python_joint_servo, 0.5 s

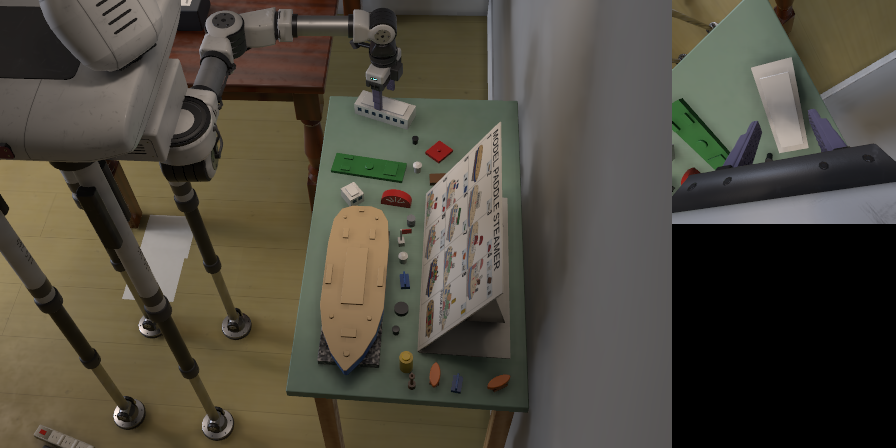R joints -94 90 93 90 89 87 25, 606 423 70, 0 -1 -100, 35 94 -1, 66. Torso joints 593. Base. Camera 736 -1012 1528, -12 57 -81, 99 10 -7
arm.servo_j([-1.640, 1.579, 1.627, 1.562, 1.554, 1.513, 0.435])
arm.gripper.move(0.066)
torso.move(0.593)
base.move(0.000, 0.000, 0.000)

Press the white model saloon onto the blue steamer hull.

arm.servo_j([-1.640, 1.567, 1.625, 1.562, 1.566, 1.515, 0.431])
torso.move(0.590)
